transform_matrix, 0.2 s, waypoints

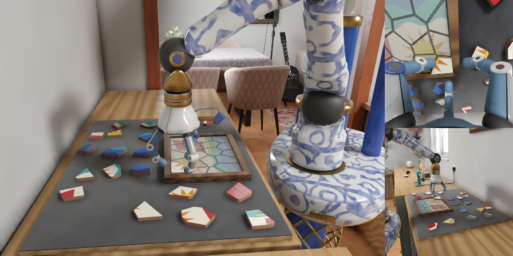R 344 -288 51, -1 1 -100, 99 -14 -1, 58, tips 0 -36 138, 32 19 138, -33 19 138. Base. Camera 941 0 407, -85 -37 -37, -39 92 0
matrix: 0.143 0.990 -0.010 0.344 0.990 -0.143 0.008 -0.288 0.007 -0.011 -1.000 0.051; gripper: 0.058; thumb: 0.000 -0.036 0.138; index: 0.032 0.019 0.138; middle: -0.033 0.019 0.138
base: 0.000 0.000 0.000

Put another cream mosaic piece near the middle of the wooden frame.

matrix: 0.021 1.000 -0.011 0.377 1.000 -0.021 0.007 -0.263 0.007 -0.011 -1.000 0.053; gripper: 0.056; index: 0.031 0.018 0.138; middle: -0.031 0.018 0.138
